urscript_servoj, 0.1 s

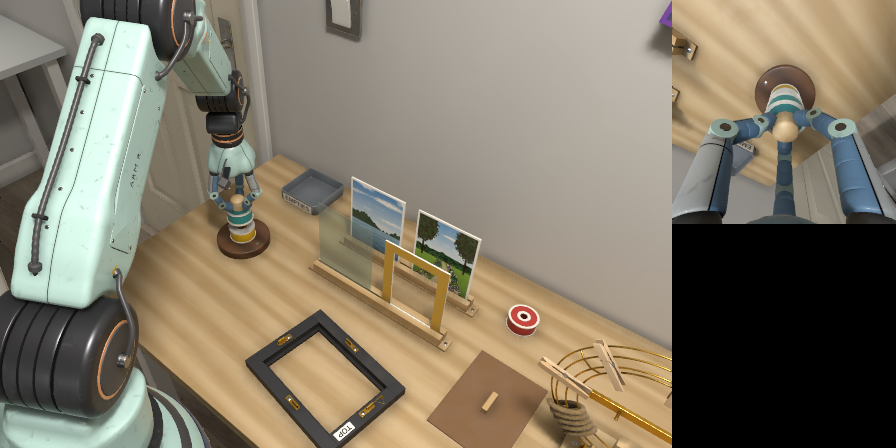R joints -46 41 94 -8 41 -62, 361 392 114, 0 0 -100, -40 92 0, 22, tips 0 -18 146, 19 9 146, -16 10 146. Torso joints 286. Base. Camera 12 -429 841, 43 60 -67, 81 -59 -1
servoj([-0.8010, 0.7154, 1.6368, -0.1447, 0.7076, -1.0781])
rq_move(215)
set_thumb([0.000, -0.018, 0.146])
set_index([0.019, 0.009, 0.146])
set_middle([-0.016, 0.010, 0.146])
set_torso([0.286])
set_base([0.000, 0.000, 0.0000])

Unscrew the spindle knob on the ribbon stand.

servoj([-0.8037, 0.7115, 1.6388, -0.1454, 0.7085, -1.5376])
rq_move(242)
set_thumb([0.000, 0.008, 0.129])
set_index([-0.017, -0.010, 0.119])
set_middle([0.019, -0.007, 0.119])
set_base([0.000, 0.000, 0.0001])
